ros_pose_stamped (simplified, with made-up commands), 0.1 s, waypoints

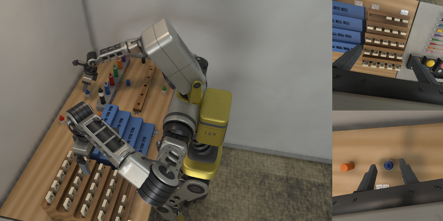R 664 -224 76, 36 9 -93, 23 -97 0, 50. L 290 342 361, 0 0 -100, 0 100 0, 110. Base. Camera -73 776 1159, 17 -65 -74, -97 -26 0
right_pose: {position: {x: 0.6638, y: -0.2238, z: 0.0755}, orientation: {x: -0.975, y: -0.116, z: -0.189, w: 0.022}}
right_gripper: {position: 0.0500}
left_pose: {position: {x: 0.2905, y: 0.3419, z: 0.3610}, orientation: {x: 0.000, y: 1.000, z: 0.000, w: 0.001}}
left_gripper: {position: 0.1100}
base: {forward: 0.0000, left: 0.0000, turn_left: 0.000}

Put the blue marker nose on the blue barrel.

right_pose: {position: {x: 0.6636, y: -0.2237, z: 0.0760}, orientation: {x: -0.975, y: -0.115, z: -0.190, w: 0.022}}
left_pose: {position: {x: 0.2902, y: 0.3420, z: 0.3609}, orientation: {x: 0.000, y: 1.000, z: 0.000, w: 0.000}}
base: {forward: 0.0001, left: 0.0000, turn_left: -0.001}
